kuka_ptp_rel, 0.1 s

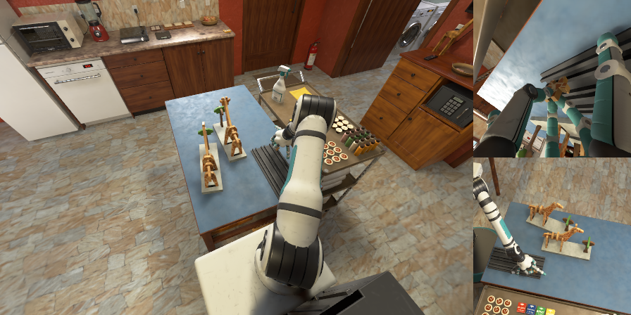R joints 40 61 81 -133 -22 12, 645 -395 74, 46 -2 -89, 5 100 0, 5, tips 0 -10 145, 102 -33 138, 6 9 146, -6 9 146, -103 -33 138. Torso joints 839. Base. Camera 12 153 930, 57 -26 -78, -41 -91 0

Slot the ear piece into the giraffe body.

PTP_REL {A1 -0.01, A2 -0.24, A3 0.14, A4 -0.17, A5 -0.06, A6 0.19}
GRIP(19.0)
SET_index({index_x -2.8, index_y 0.6, index_z 1.3})
